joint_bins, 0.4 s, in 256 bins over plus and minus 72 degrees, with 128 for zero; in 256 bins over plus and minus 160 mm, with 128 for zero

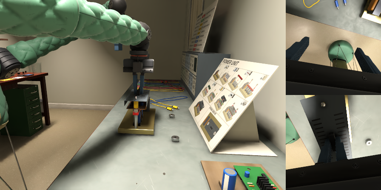R joints 109 25 -100 93 -74 87 -21, 797 3 946, 0 0 -100, 100 -6 0, 11. L joints 133 56 -110 109 116 -97 51, 672 314 1105, 0 0 -100, 0 -100 0, 110. Torso joints 473. Camera 841 -711 1107, -4 97 -24, 100 4 1

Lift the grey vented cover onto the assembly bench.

130 128 130 127 130 130 128 0 128 128 128 128 128 128 128 255 128
